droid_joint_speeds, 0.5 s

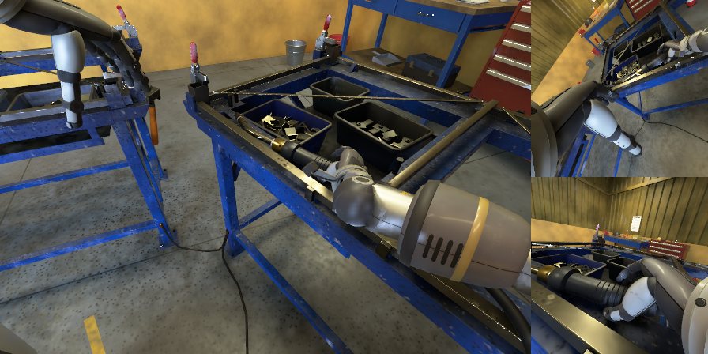R joints 104 17 -95 91 0 -60 127, 785 92 146, 47 50 -73, 88 -27 38, 50, tips 13 8 104, 18 71 105, 3 71 105, -10 71 102, -23 72 93. L joints 68 76 11 137 87 -106 45, 505 319 382, 0 0 -100, -100 0 0, 81, tips 13 10 103, 18 -89 104, 3 -90 105, -11 -90 102, -24 -88 86. Torso joints 126. Camera 314 34 521, 68 31 -67, 41 -91 0

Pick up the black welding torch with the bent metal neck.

[-0.01, -0.02, 0.00, -0.04, -0.01, 0.02, 0.00, 0.50, 0.000, 0.010, 0.000, 0.000, -0.010, 0.000, 0.000, -0.010, 0.000, 0.000, -0.010, 0.000, 0.001, -0.006, 0.001, 0.00, 0.00, 0.00, 0.00, 0.00, 0.00, 0.00, 0.00, 0.000, 0.000, 0.000, 0.000, 0.000, 0.000, 0.000, 0.000, 0.000, 0.000, 0.000, 0.000, 0.000, 0.000, 0.000, 0.000]
